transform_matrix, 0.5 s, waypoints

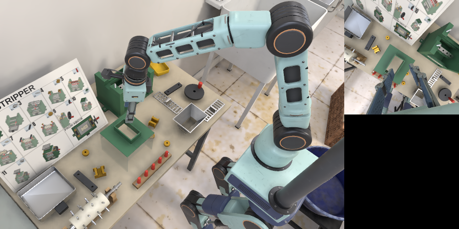R 477 254 988, 13 0 -99, 75 -65 10, 52. Base. Camera 69 656 1749, 31 -52 -80, -75 -65 13
matrix: 0.646 0.753 0.126 0.477 0.759 -0.651 0.000 0.254 0.082 0.096 -0.992 0.988; gripper: 0.052
base: 0.000 0.000 0.000

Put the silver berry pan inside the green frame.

matrix: 0.914 0.350 0.207 0.455 0.357 -0.934 0.002 0.447 0.194 0.072 -0.978 0.950
